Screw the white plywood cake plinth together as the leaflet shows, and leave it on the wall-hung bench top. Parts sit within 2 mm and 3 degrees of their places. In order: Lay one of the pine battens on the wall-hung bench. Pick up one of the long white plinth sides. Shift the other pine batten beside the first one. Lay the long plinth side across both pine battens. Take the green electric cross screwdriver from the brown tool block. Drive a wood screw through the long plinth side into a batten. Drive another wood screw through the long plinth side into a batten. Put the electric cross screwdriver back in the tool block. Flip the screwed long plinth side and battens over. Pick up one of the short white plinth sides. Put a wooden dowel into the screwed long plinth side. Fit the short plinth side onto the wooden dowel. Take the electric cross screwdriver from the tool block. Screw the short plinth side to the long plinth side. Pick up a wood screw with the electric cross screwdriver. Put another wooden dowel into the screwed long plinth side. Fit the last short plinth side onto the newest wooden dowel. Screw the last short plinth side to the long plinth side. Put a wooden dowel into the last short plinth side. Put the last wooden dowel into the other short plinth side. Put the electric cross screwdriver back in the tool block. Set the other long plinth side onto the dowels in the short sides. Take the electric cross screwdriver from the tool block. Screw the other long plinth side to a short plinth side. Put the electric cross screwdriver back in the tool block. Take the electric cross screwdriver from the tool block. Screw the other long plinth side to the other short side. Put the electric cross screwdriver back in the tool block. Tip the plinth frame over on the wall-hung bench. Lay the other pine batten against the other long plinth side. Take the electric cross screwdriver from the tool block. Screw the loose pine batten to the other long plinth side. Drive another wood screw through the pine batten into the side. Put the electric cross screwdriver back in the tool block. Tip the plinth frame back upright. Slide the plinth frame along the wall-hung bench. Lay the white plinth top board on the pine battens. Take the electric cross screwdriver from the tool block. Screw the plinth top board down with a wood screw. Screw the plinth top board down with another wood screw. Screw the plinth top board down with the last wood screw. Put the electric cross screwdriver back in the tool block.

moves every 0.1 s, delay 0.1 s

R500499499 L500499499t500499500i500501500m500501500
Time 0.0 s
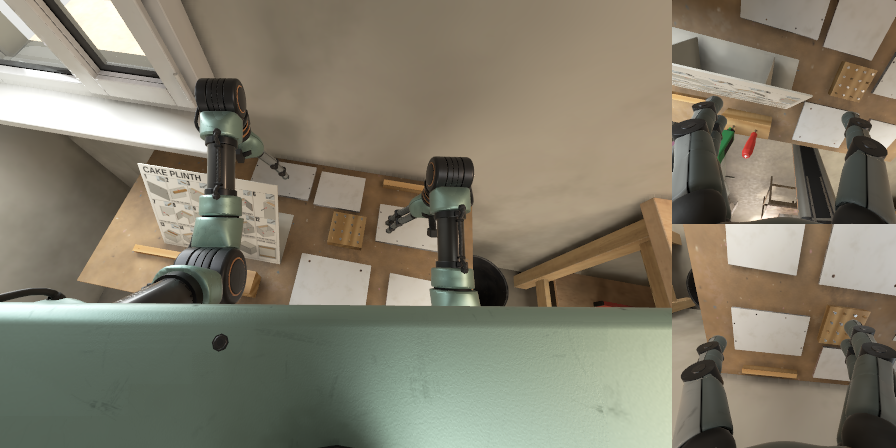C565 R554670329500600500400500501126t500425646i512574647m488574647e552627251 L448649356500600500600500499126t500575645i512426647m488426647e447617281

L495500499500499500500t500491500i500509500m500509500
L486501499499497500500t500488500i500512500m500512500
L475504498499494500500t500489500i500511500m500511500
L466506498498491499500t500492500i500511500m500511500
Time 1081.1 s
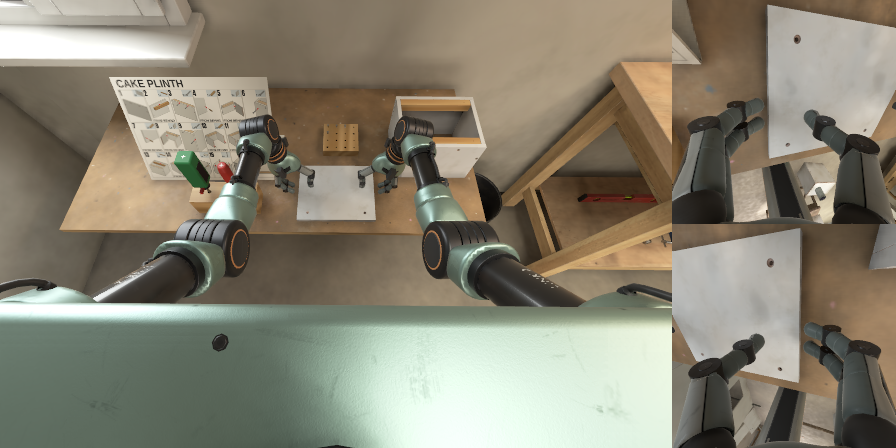C565 R527682368470596500595530499043t500469645i512530647m488530647e551609290 L472682368529596499596471499044t500531646i512470647m488470647e449609291

R499508499 L501508499
R499508499 L501508499
R498507498 L502506499
R497504499 L503504499
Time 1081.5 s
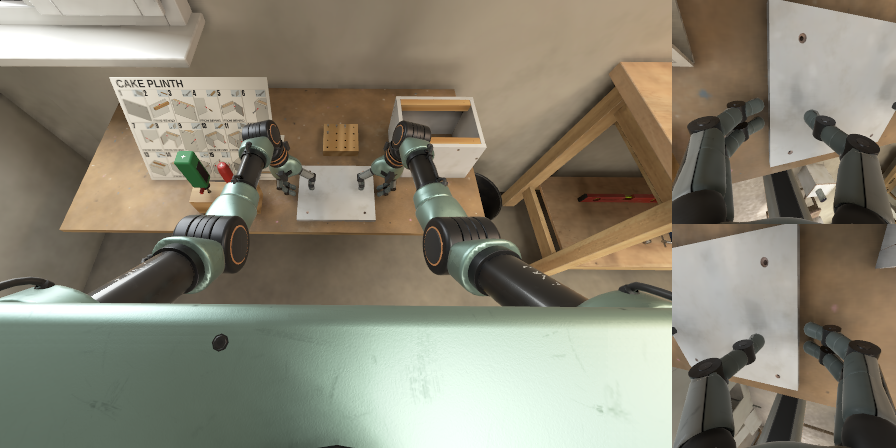C565 R527686368470596500596530499043t500469645i512530647m488530647e551608291 L473686369529596500596471499044t500531646i512470647m488470647e449608292

R495501499 L505501499
R495499499 L505499499
R495499498 L504499498
L503499498
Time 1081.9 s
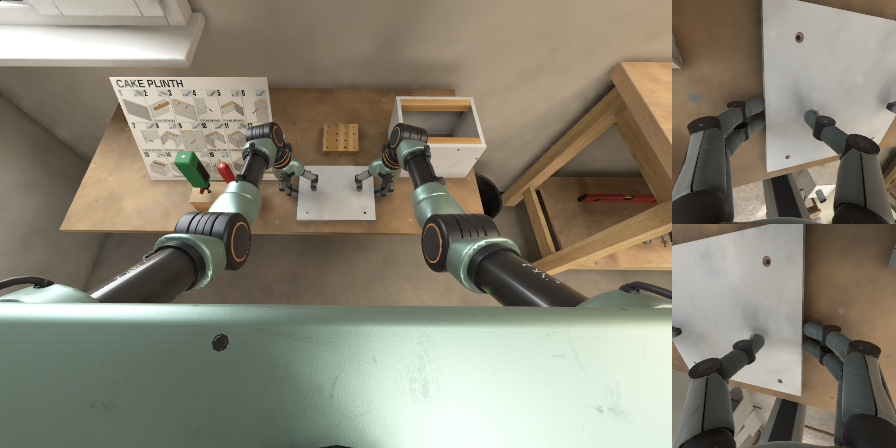C565 R526687368470596500596530499043t500469645i512530646m488530647e550608292 L475687369529596500596471499044t500531646i512470647m488470647e450608293

R498499498
hold
Ri500499500 Li500501500
hold
Rm500499500 Lm500502500
R498500499 Li500502500
R496500499m500498500 L504499499
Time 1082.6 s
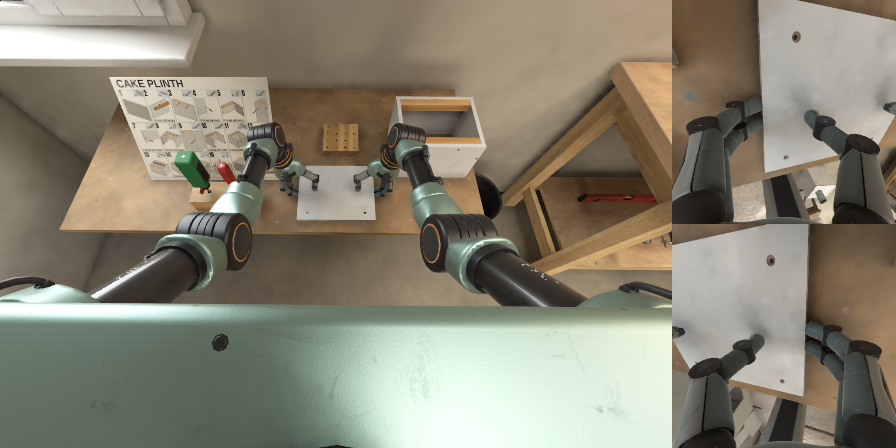C565 R525687368471596500596529499044t500469645i512531647m488531647e550608292 L475687369529596500596471499045t500531646i512469647m488469647e450608293

R494499499i500498500 L507500499
R492500498 L508500498i500503500m500503500
R492500498i500496500 L508500498
R492500498m500494500 L509500498i500506500m500506500
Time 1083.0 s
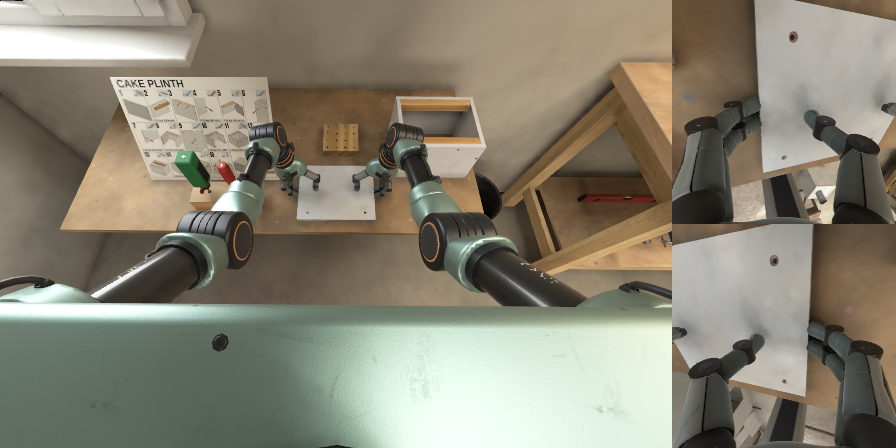C565 R524687369471596500596529499047t500469645i512534647m488534647e549607293 L476687369528596500596472499047t500531646i512467647m488467647e451607293

R492501499i500492499m500492499 L509501498i500507499m500507499
R491501499i500491499m500491499 L510501498i500509499m500509499
R491501498i500489499m500489499 L510501498i500511499m500511499
R490501498i500488499m500487499 L510501498i500513499m500513499
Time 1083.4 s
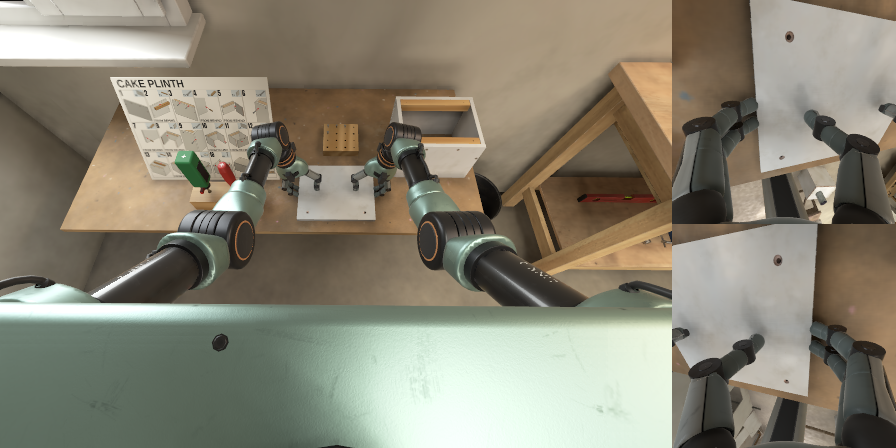C565 R523687369472596500596528499050t500469645i512536647m488536647e548607293 L477687370527596500596473499050t500531646i512464647m488464647e452607294

Ri500486498m500486498 L510501498i500514498m500514498
Ri500485498m500484498 Li500516498m500516498
Ri500483498m500483498 L510501498500501497500i500517498m500517498
Ri500482497m500482497 Li500518498m500518498
R490501498i500481497m500481497 Li500519497m500519497
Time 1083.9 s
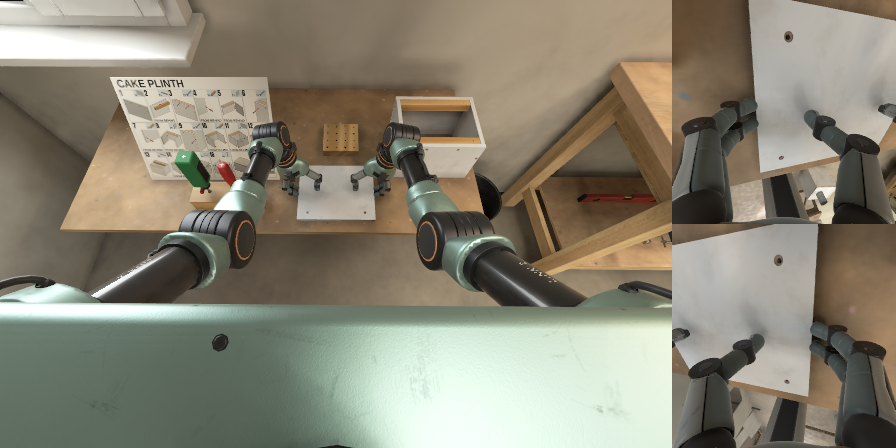C565 R523687369473596500596527499049t500469645i512536647m488536647e548607293 L477687369527596500596473499050t500531646i512464647m488464647e452607294

Ri500480497m500480497 Li500520497m500520497
R489500498i500480497m500479497 L511500498i500521496m500521496
R489498498i500479496m500479496 L511499498i500522496m500522496
R489495498i500479496m500478496 L511496498i500522496m500523496
R488492498i500478496m500477496 L512493498i500523496
R488489499m500477495 L512489498i500523495m500523495
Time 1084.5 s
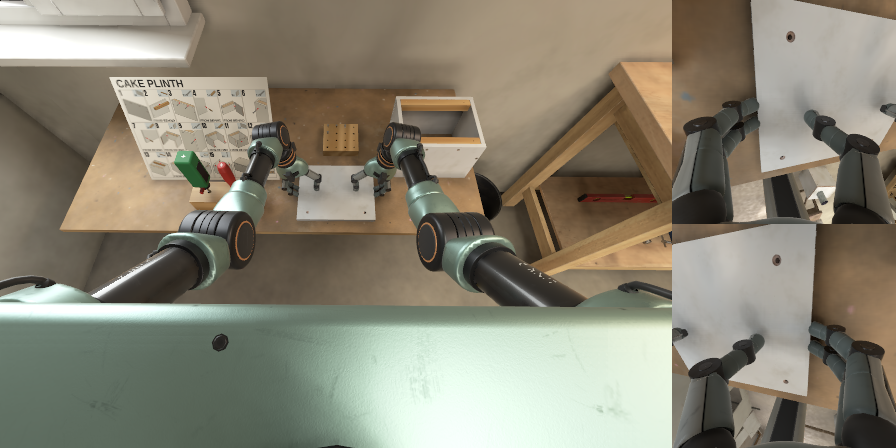C565 R524687368473596500596527498048t500469645i512534647m488535647e548607291 L476686369527596500596473499048t500531646i512466647m488466647e452607292

R488487498i500477495m500476495 L512487497i500524495m500524495
R488487498i500476495m500476495 L512487497m500524494
R488488498m500475494 L512488497i500524494m500525494
R488491499i500476494m500475494 L512491498i500524494
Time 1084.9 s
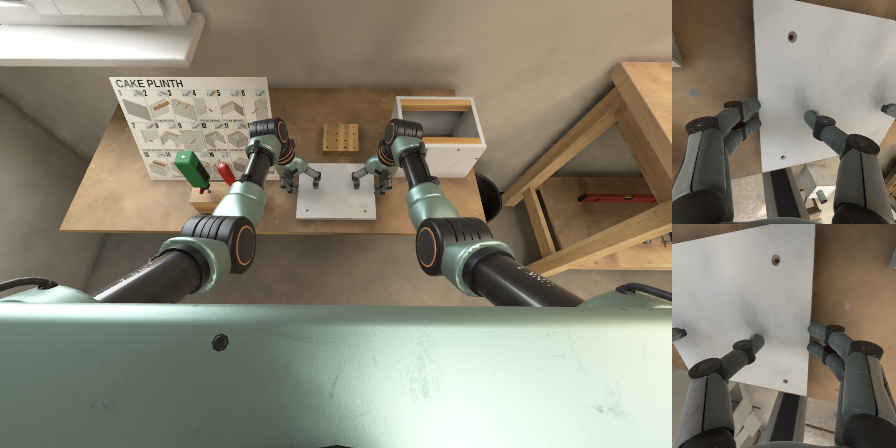C565 R524683368473596500596527498047t500469645i512533647m488534647e548608290 L476683369527596500596473499047t500531646i512467647m488467647e452609291

R488494499i500476494m500475493 L513494498i500525493m500525493
R488495499i500475494m500475493
R488496498m500474493 L512496498i500525493m500525493
R488496498i500475493
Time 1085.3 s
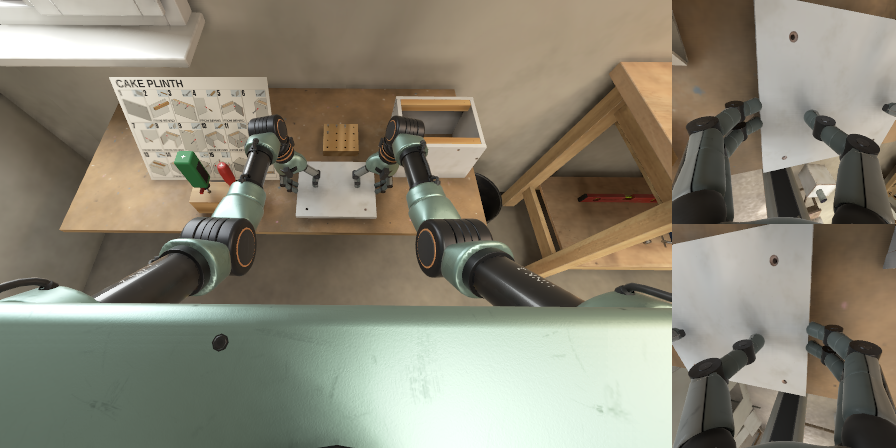C565 R524682368473596500596527498046t500469645i512532647m488532647e548609290 L476682369527596500596473499045t500531646i512468647m488468647e452609291

hold
Rm500475493 Li500524493m500524493
hold
hold
R487494499 L513495499m500524493
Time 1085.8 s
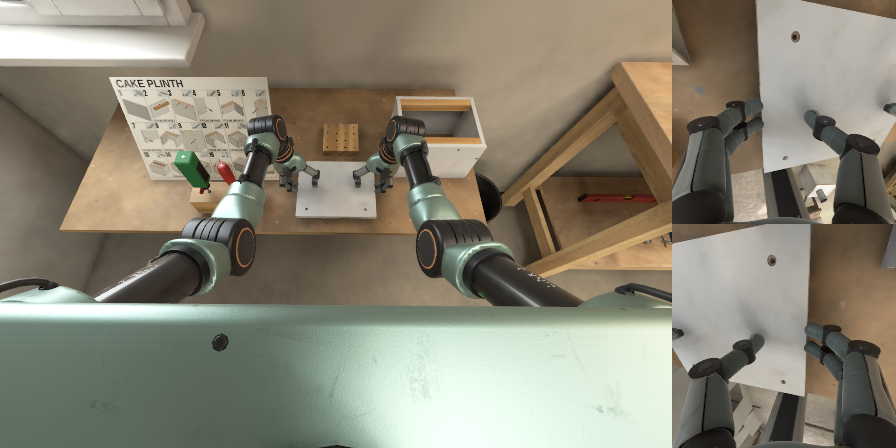C565 R524682368473596500596527498044t500469645i512530647m488530647e548609290 L475681369527596500596473499044t500531646i512470646m488470646e452609291

R487490500 L512492500
R487486501500500503500 L511487501499501496500
R487483502 L510483501
R487479503499500503500 L510479502i500523494
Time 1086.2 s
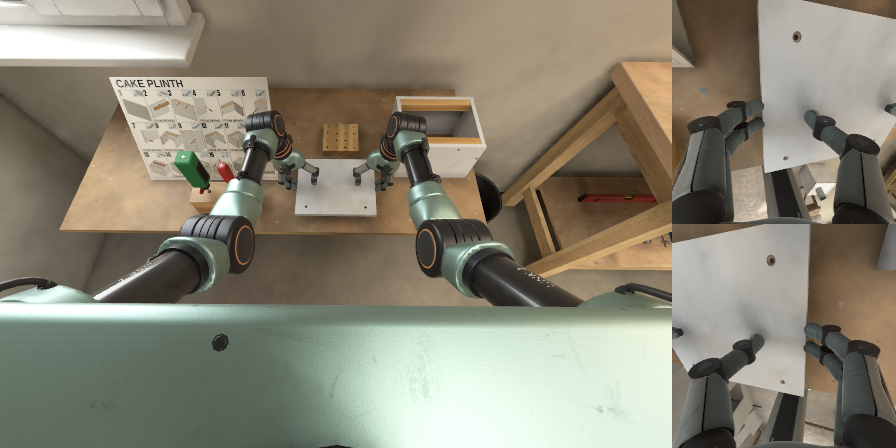C565 R524679369473596500596527498043t500469645i512529646m488529647e548609290 L475679370527596499596473499043t500531646i512471646m488471646e451608291

R488475503m500477493 L511476503499501497500
R489470504 L512471505m500522494
R490468505500500503500i500479494m500478493 L512468506i500521495
R490465507i500480494 L513465506i500520495m500520495
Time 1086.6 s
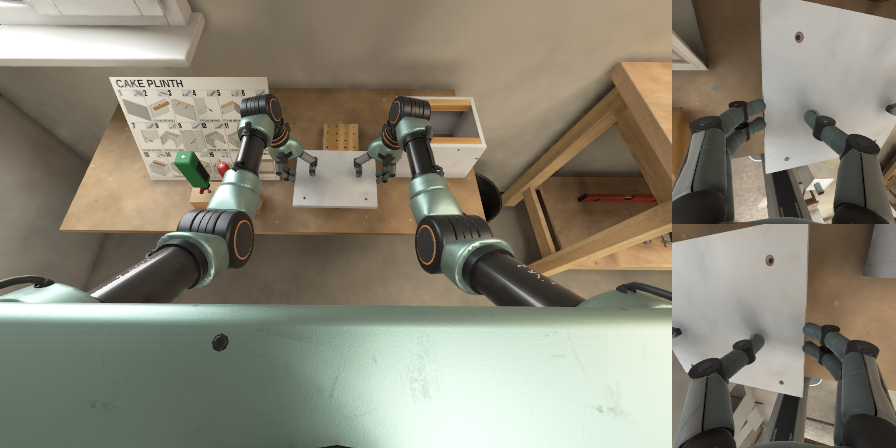C565 R525669370473596499596527497042t500469645i512528646m488528646e547608291 L474669372527596498596473499041t500531646i512473646m488473646e451607293

R491463507500500503500 L513463507500501497500i500519495m500519495
R491461508m500480494 L513462508i500518495
R492463509i500482495 L512464508m500518495
R492463510m500481495 L512463509i500517495
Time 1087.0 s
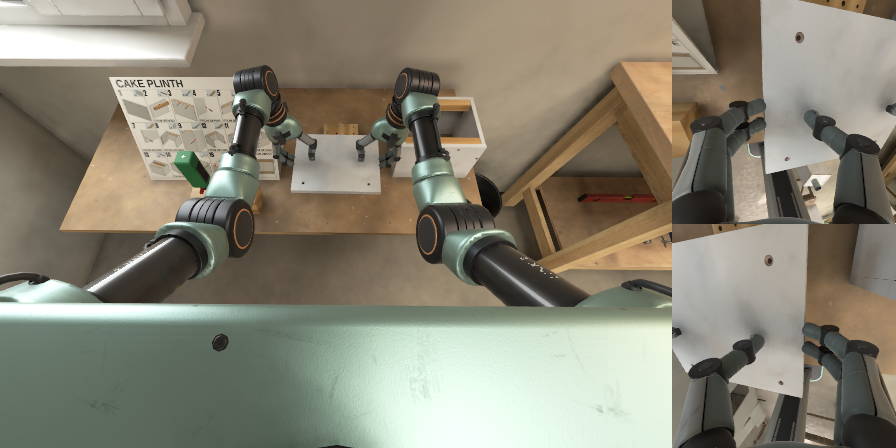C565 R525653375473596498596527496041t500469645i512527646m488527646e548603296 L475654376528596497596472499041t500531646i512473646m488473646e452602298

R492463510i500483495 L512463509m500517496
R493466509m500482495 L512466508i500516496
R493469508501499502500i500484496 L512469507501501497500m500516496
R493474507502499502500m500483496 L512474505i500515496m500516496
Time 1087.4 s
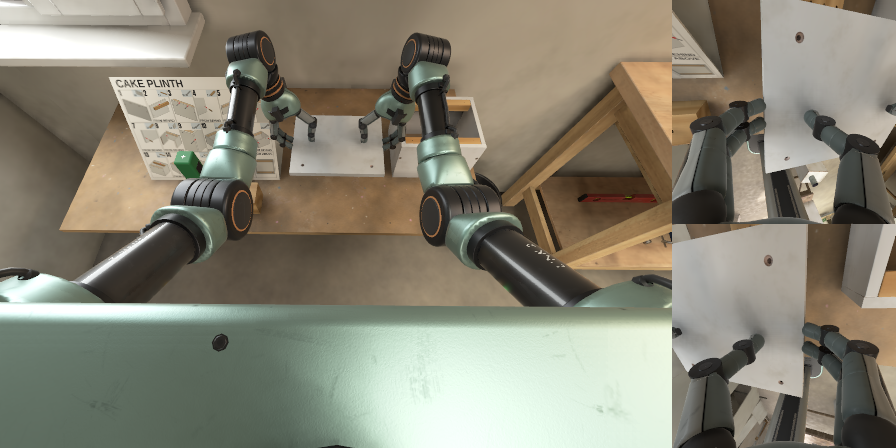C565 R526641379473596499596527497041t500469645i512527646m488527646e548598301 L476641380528596498596472499041t500531646i512473646m488472646e452596303

R493478506i500485496 L512478504
R493483503m500484496 L512484502501500498500i500515496m500515496
R492488501501499503500m500484496 L511488501i500514496
R492492500i500486497 L510493499m500515496
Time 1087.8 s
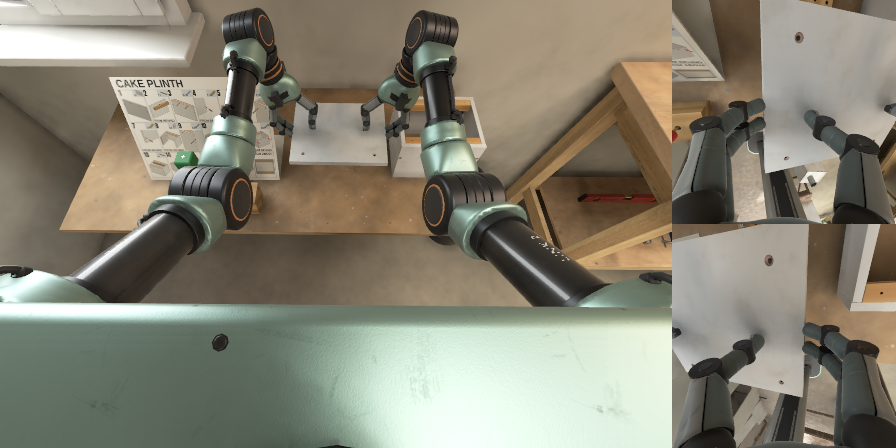C565 R527635381473596500596527497042t500469645i512528646m488528646e549595303 L477635382528596499596472499042t500531646i512472646m488472646e452594305

Rm500485496 L510495498m500515496
Rm500485497 Li500514497
Ri500486497 Lm500515497
Ri500486497m500485497 Li500514497m500514497
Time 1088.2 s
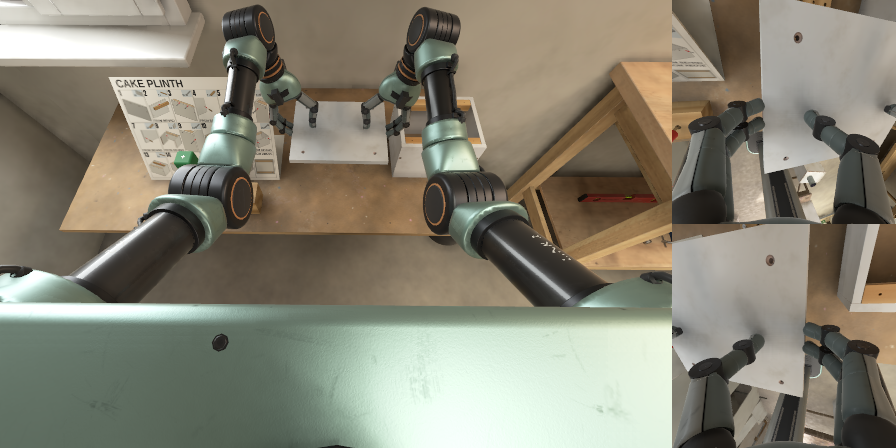C565 R527634381472596500596528497042t500469645i512529646m488529646e549595303 L477634383528596499596472499043t500531646i512471646m488471646e453593305

Ri500486497 B502494500
Ri500487497m500485497 Li500514497 B506485500
Li500513496 B510473500
B513463499
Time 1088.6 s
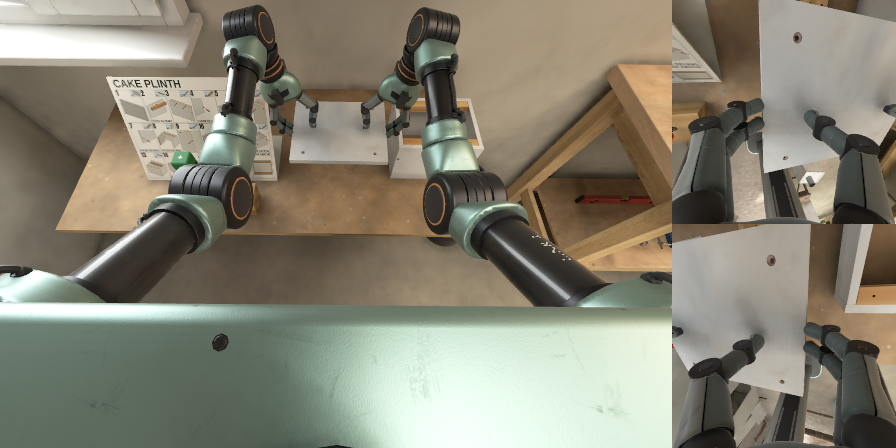C565 R527634382473596500596527498043t500469645i512530647m488530647e551595304 L478634383529596499596471499043t500531646i512471647m488470647e455593306

Rm500485496 B517454499
B519448499
Li500513497 B521442499
B522439499
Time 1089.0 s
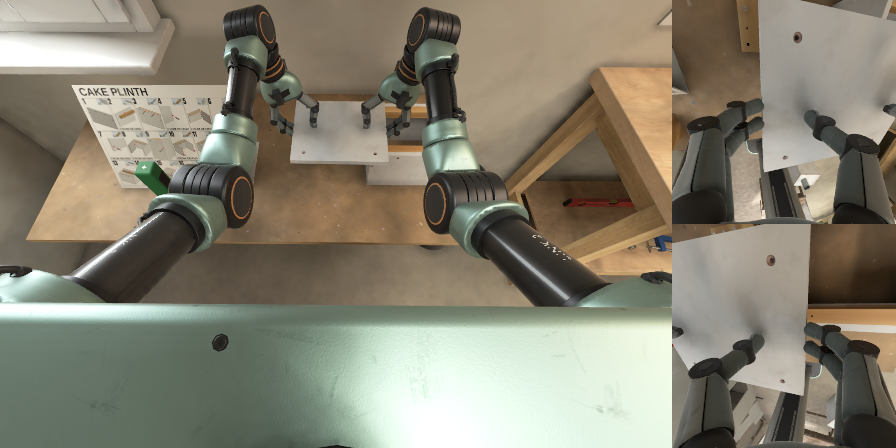C565 R527634381472596500596528497043t500469645i512530647m488530647e546595302 L477634383528596499596472499044t500531646i512470646m488470647e450593304

Lm500514496 B523437499
B523438499
Ri500487496m500486496 B522440499
Li500513498 B520445499
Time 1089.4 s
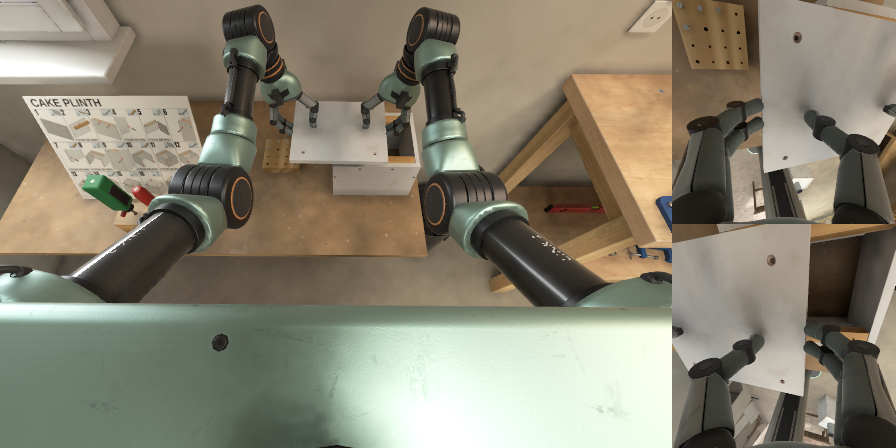C565 R526634381472596500596528498043t500469645i512530647m488530647e545595302 L477634383528596499596472499044t500531646i512470646m488470646e449593304

B518451499
Ri500487497 B515460499
B511469499
Lm500515497 B507480500
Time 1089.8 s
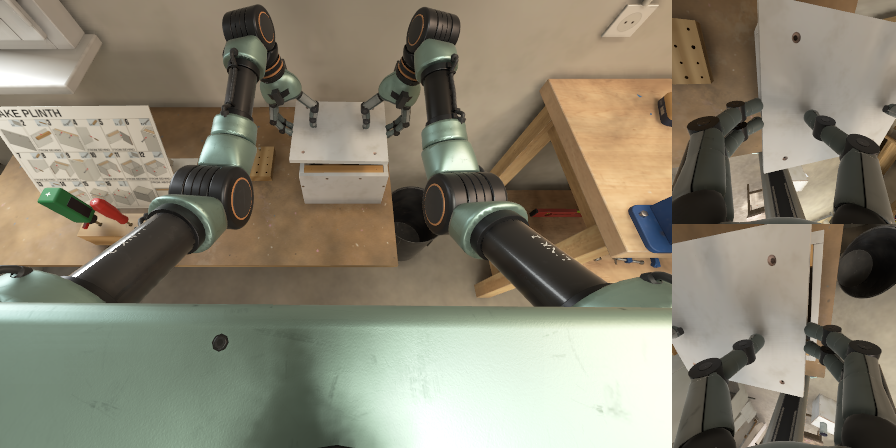C565 R526634381472596500596528498044t500469645i512530646m488530646e547595302 L477634382528596499596472499044t500531646i512470647m488470646e451593304

B503491500
hold
Li500514497
hold
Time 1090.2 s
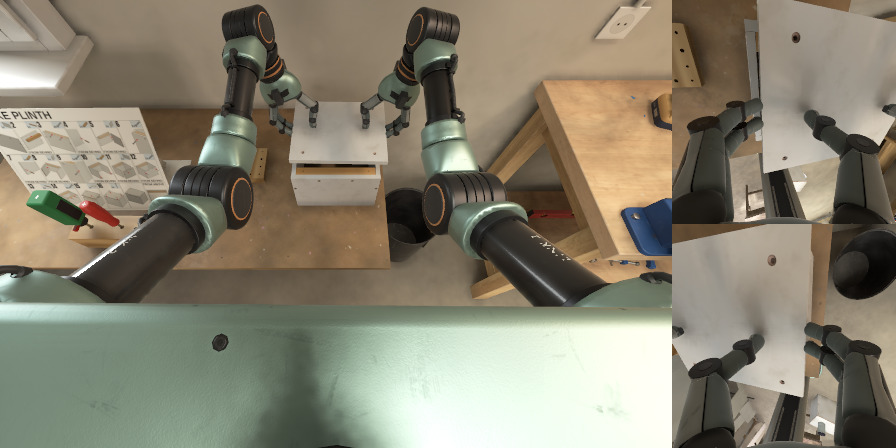C565 R526634381472596500596528498044t500469645i512530646m488530646e548595303 L477634382528596499596472499045t500531646i512469647m488469646e452593305

Rm500486497
Lm500516497
Ri500487498
hold
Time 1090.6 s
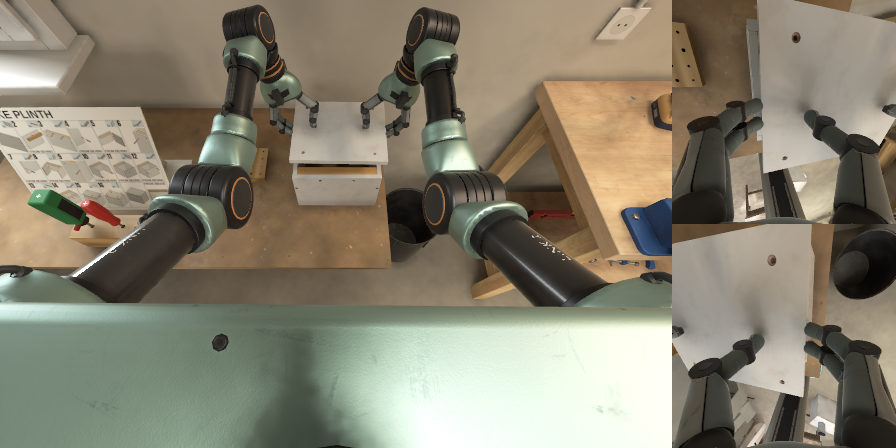C565 R526634381472596500596528498044t500469645i512530646m488530646e548595303 L477634383528596499596472499045t500531646i512469647m488469647e453593305

hold
Li500515497
hold
hold
